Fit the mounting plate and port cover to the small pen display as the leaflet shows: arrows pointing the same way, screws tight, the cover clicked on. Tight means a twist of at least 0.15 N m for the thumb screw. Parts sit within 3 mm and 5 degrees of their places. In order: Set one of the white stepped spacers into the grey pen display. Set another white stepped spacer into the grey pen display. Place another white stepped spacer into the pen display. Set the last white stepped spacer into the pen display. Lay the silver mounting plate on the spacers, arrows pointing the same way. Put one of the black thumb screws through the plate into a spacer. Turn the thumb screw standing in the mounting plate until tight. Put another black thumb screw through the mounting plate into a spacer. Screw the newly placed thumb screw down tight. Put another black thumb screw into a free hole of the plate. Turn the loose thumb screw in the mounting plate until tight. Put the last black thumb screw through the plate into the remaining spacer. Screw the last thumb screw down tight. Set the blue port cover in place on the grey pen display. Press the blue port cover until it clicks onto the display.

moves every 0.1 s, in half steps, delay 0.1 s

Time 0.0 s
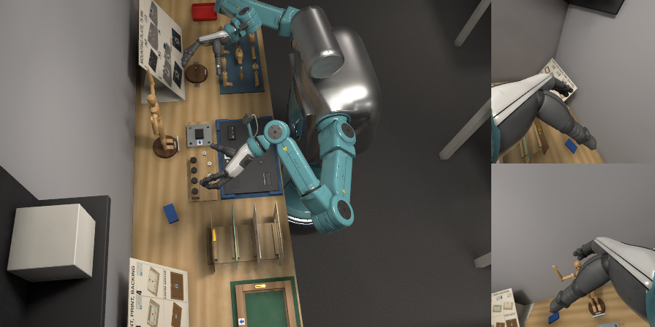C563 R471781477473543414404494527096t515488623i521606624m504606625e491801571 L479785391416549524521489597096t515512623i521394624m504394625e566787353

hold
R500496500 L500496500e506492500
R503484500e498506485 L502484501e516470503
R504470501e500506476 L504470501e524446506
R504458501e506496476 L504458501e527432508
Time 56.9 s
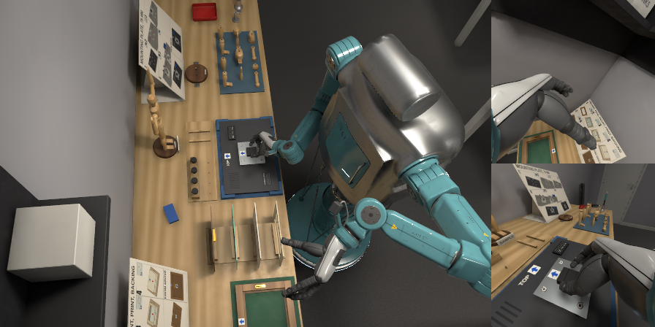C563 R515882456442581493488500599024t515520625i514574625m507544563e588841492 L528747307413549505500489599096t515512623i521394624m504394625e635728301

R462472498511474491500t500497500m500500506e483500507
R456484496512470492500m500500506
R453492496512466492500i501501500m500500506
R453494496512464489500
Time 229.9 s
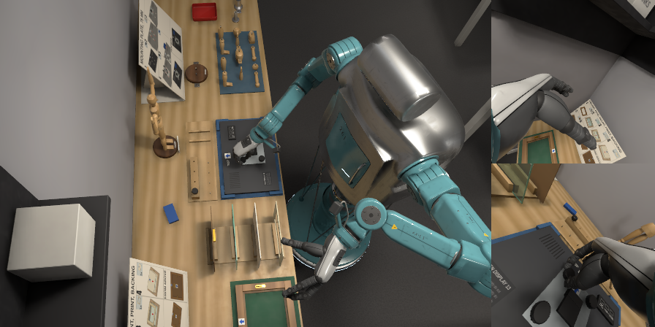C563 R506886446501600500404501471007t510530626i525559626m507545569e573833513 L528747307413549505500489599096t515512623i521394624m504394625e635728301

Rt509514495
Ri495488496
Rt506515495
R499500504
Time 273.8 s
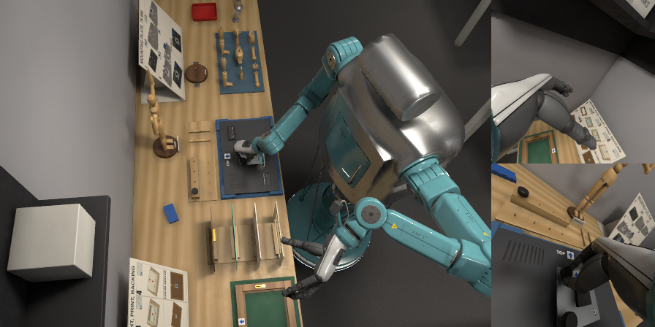C563 R506886448501600500414501551006t512531624i516561625m506545563e574840491 L528747308413549505500489599096t515512623i521394624m504394625e635728301

R495498490499536502500
R495498490499532502500
R492496488499526502500t505526489i505473487
R492496488499516502500
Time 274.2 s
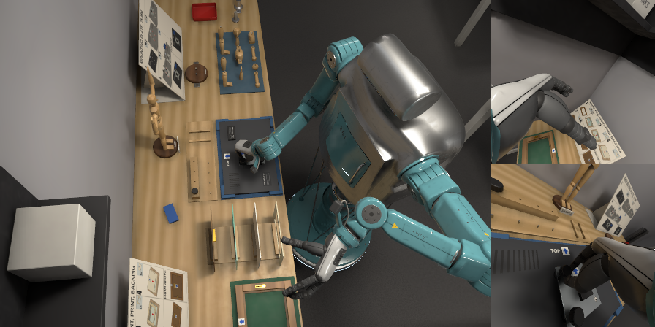C563 R507886448501600500428501570003t513534623i516560624m506545563e575841483 L528747308413549505500489599096t515512623i521394624m504394625e635728301

hold
R492496491
hold
Rt510524490i505473487
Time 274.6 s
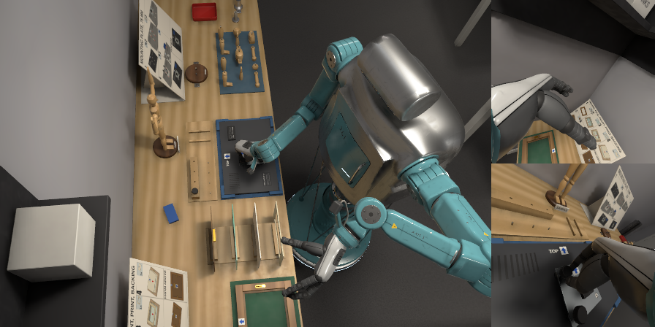C563 R507886448501600501432500573002t509535622i516560624m506545563e574841482 L528747308413549505500489599096t515512623i521394624m504394625e635728301

R498500499500500500500
hold
hold
hold
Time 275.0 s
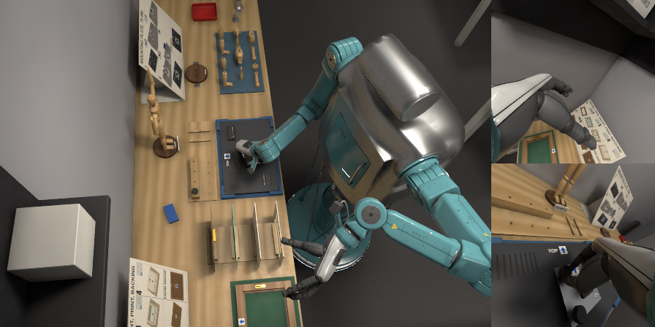C563 R507886448501600501432500573002t511534623i517559624m506545563e575841482 L528747307413549505500489599096t515512623i521394624m504394625e635728301

R500500500500500500500
hold
Rt509527489i505472487
Rt506524490
Rt506516493i504477489
Rt506515493
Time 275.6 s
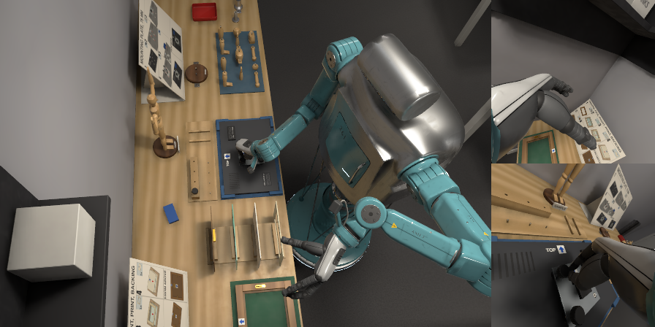C563 R507887449502600502432500574000t511546619i517553623m506545563e575841483 L528747308413549505500489599096t515512623i521394624m504394625e635728301

Rt507513493i505479489
Rt505502498i502490495m500500502
Rt504486503i500507501m500499504
Rt503477504i499517503m500500507
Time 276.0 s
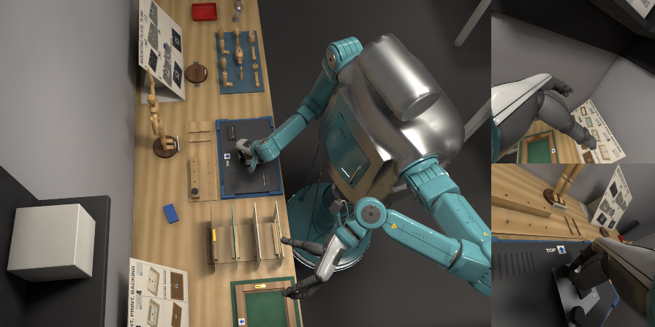C563 R507887449502600502432500574000t511544619i517554623m506544565e575841483 L528747307413549505500489599096t515512623i521394624m504394625e635728301

Rt504476505i499518503m500499506
Rt505481504i498515502m500500503
Rt502493501i499505500m500500502
Rt500501500i499499500m500500502
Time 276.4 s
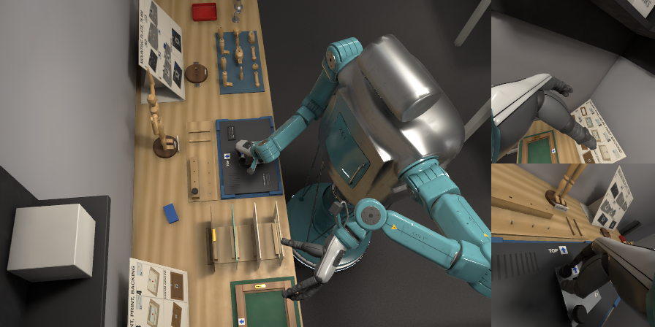C563 R507886448501600501432500573023t515520624i515573626m506544570e575841482 L528747307413549505500489599096t515512623i521394624m504394625e635728301

R498500499500498500500m500500502
R494498492499492502500t499503500m500500502
R494496489496484502500t500502500i500498499m500500502
R495496493497474500500m500500502
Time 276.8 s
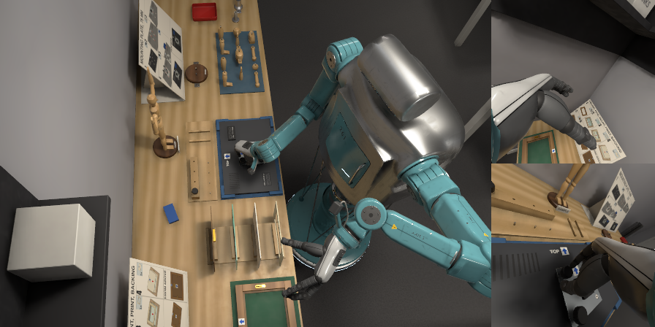C563 R506886447501600500428500569019t515523624i515571626m506543573e574841483 L528747307413549505500489599096t515512623i521394624m504394625e635728301

R498500499500466500500i500499500
R500500500500462500500
R500500500500460500500
R500500500500460500500
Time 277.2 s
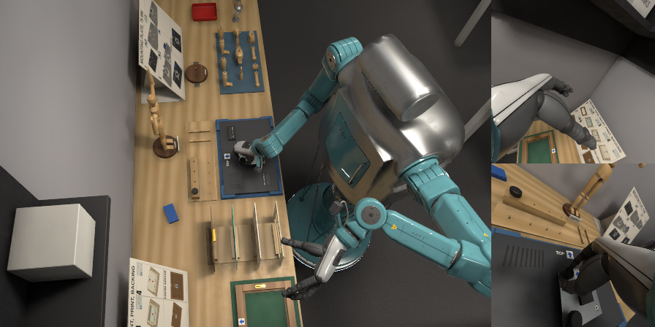C563 R506886446501600500412501548018t515524624i515570626m506543574e574840491 L528747307413549505500489599096t515512623i521394624m504394625e635728301

R500500500500460500500
R500500500498460499500e489486552
R499500502497462500500
R499500502499462502500
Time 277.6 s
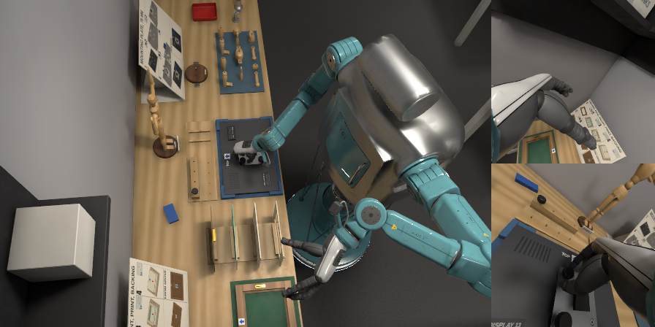C563 R506886447501600500402501521018t515524624i515570626m506543574e573838501 L528747307413549505500489599096t515512623i521394624m504394625e635728301

R500500500500460500500
R500500500500460500500t500501501
R500500500498460499500
R500500500500462500500t500501500
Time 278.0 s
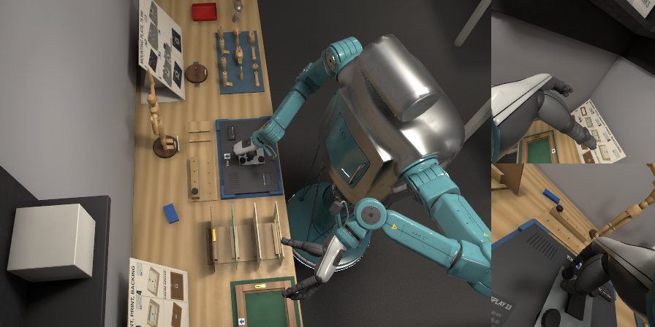C563 R506886446501600500400501493017t515524625i515570626m506543574e570834510 L528747307413549505500489599096t515512623i521394624m504394625e635728301

R500500500500464500500
R500500500498472499500
R499500502498482499500e484482521
hold
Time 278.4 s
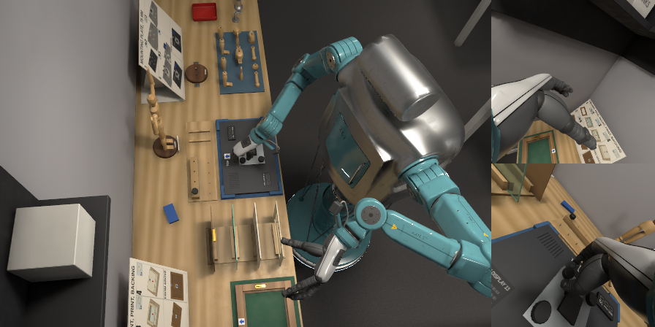C563 R506886446501600500404501472017t515525624i515570626m506543574e566829516 L528747307413549505500489599096t515512623i521394624m504394625e635728301

R500500500
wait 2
Ri500497500
Rt500504500i500493499
hold
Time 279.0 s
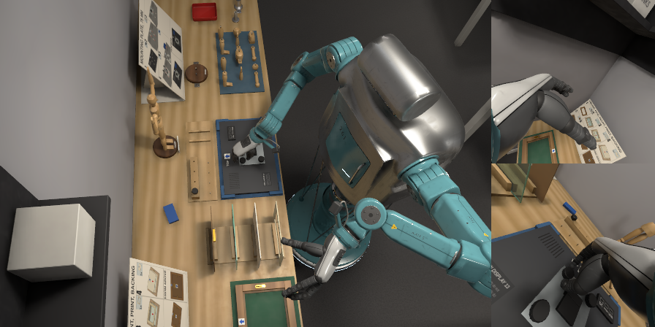C563 R506886446501600500404501472016t515525624i515568626m506543574e566829516 L528747307413549505500489599096t515512623i521394624m504394625e635728301

Rt500504500i500493499
Rt500504500i500499500
Rt500501500i500497499
Rt501506498i502491497m500500499
Rt501512497i502485496m500500497
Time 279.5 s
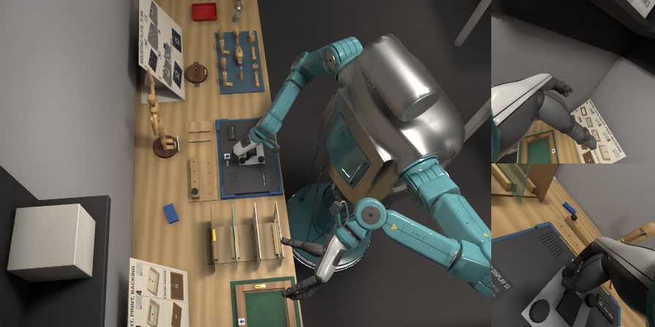C563 R506886447501600500404501472009t515530624i515564625m506544573e566829516 L527747307413549505500489599096t515512623i521394624m504394625e635728301

Rt501514496i502483495
Rt501514496i502484495m500500497
Rm500500497
Rm500500497
Rm500500497
hold
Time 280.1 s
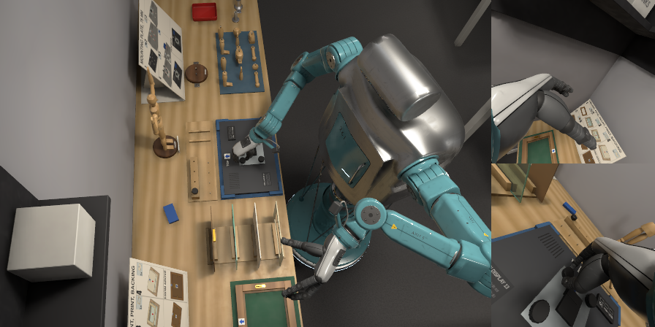C563 R506886446501600500404501472009t515530624i515564625m507544568e566829516 L528747307413549505500489599096t515512623i521394624m504394625e635728301

Rm500500497
hold
Rm500500497
hold
hold
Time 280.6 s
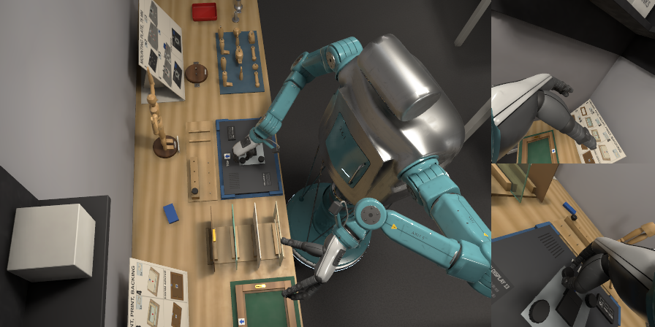C563 R506886446501600500404501472009t515530624i515564625m507544564e566829516 L528747307413549505500489599096t515512623i521394624m504394625e635728301

Rm500501498
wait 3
Rt501513496i502488496m500500501
Rt500499500i500501500m500500502
Rt499495500i500505500m500500503
Rt495496500i505503500
Rt489500500i510499500m500500503
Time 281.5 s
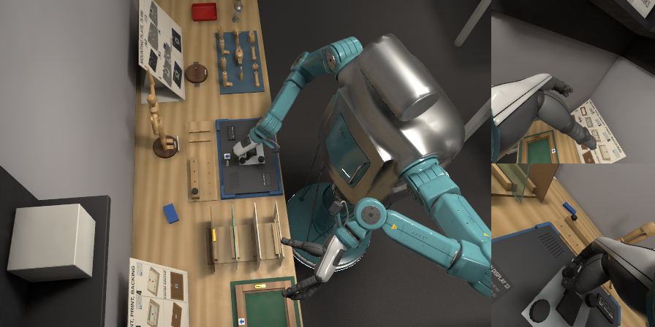C563 R506886446501600500404501472015t514527624i516568625m507545565e566829516 L528747307413549505500489599096t515512623i521394624m504394625e635728301

Rt486505500i514495500
Rt488507500i511493500
Rt494509499i504492499m500500501
Rt501513498i496488497
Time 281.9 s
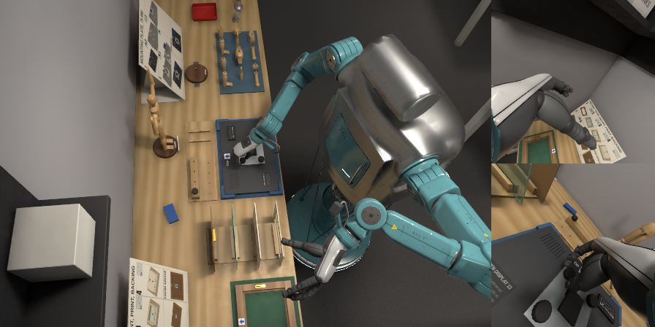C563 R506886446501600500404501472006t505532625i530561625m507545567e566829516 L528747307413549505500489599096t515512623i521394624m504394625e635728301

Rt507516496i492484495m500499501
Rt510512498i494488496
Ri494489496m500500501
Rt510512497
R496500505502500501500t510513496i494488495
Rt511514495i494488495
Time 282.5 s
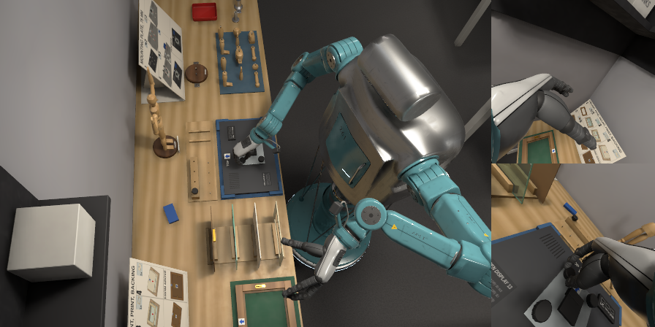C563 R506886446501600500404501472004t507533625i526559625m507544569e566829516 L528747307413549505500489599096t515512623i521394624m504394625e635728301

Rt512514495
Rt513515494i494487494
Rt512516494i495487495m500500501
Rt509516494
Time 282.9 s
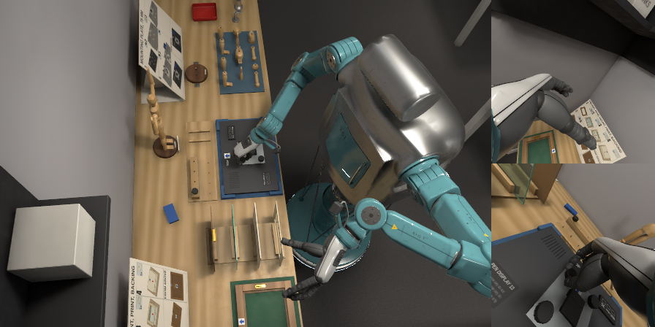C563 R507886445501600499404501471004t514533624i520560625m507544569e566829516 L528747307413549505500489599096t515512623i521394624m504394625e635728301

Rt500512495i499488495
Rt496502499i499497498
Rt494489502i498507501
Rt495486502i498510501
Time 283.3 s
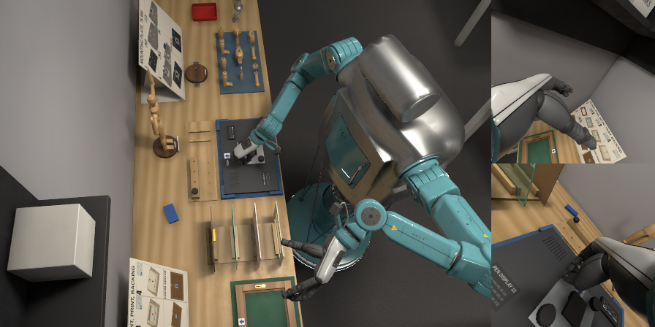C563 R507886444501600499404501471000t520539622i517559624m507544570e566829516 L528747307413549505500489599096t515512623i521394624m504394625e635728301

hold
hold
hold
hold
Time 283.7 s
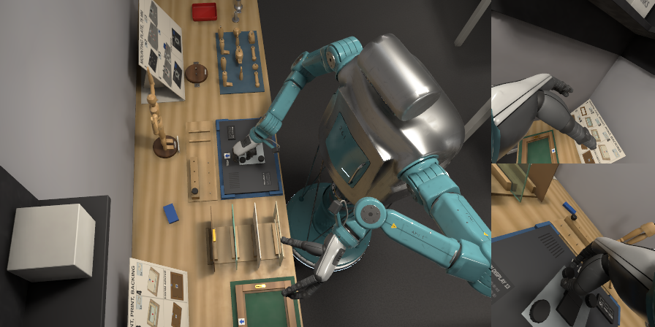C563 R506886447501600500404501472016t516526624i515569625m507544570e566829517 L527747308413549505500489599096t515512623i521394624m504394625e635728301

hold
Rm500499503
Rt499500501m499499504
Ri500499500m499500504
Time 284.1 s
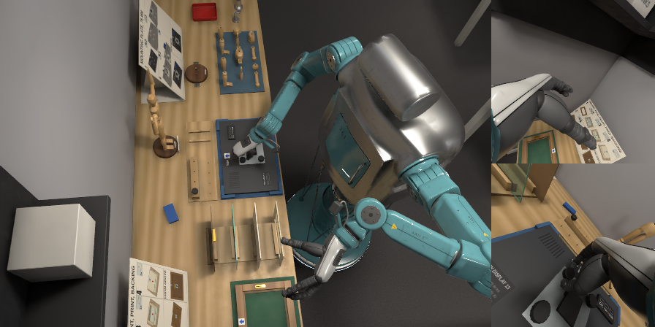C563 R506886447501600500404501472016t515525624i515569625m507544571e566829516 L528747307413549505500489599096t515512623i521394624m504394625e635728301

Rt500503501i500495500
Rt500505500m500500501
Rt500506500i500495500
Rt500505500i500499500
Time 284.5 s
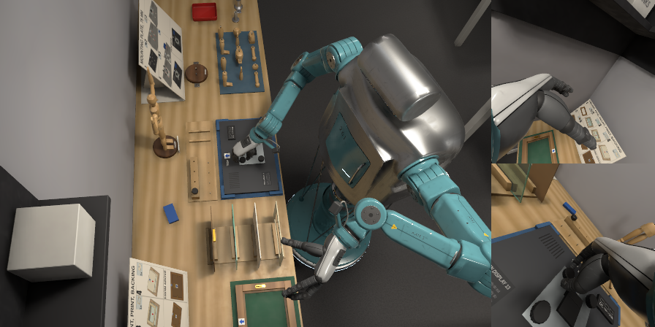C563 R506886447501600500404501472012t515528625i515566626m506543574e566829516 L528747307413549505500489599096t515512623i521394624m504394625e635728301

Rt501508498i502491498m500500499
Rt502520493i503479493m500500497
Rt503530487i505469486
R500500500500502500500t503530487m500500497
R500500500500526500500t504531487i506469486m500500497
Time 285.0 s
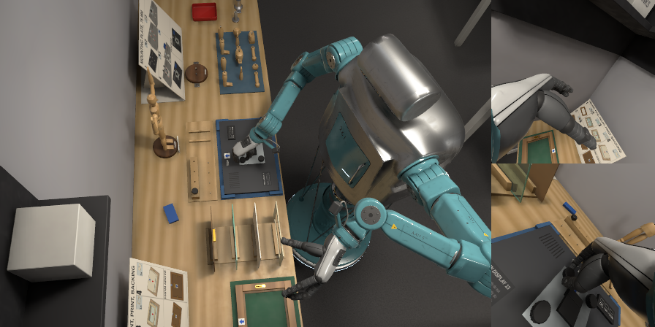C563 R506886447500600500404501472008t515531624i517563625m506543571e566829516 L528747307413549505500489599096t515512623i521394624m504394625e635728301

R501500498500558500500m500500497
R501500498500576500500m500500497e535546421
R500500503500580500500t508531487m500500497
R500500506503574500500
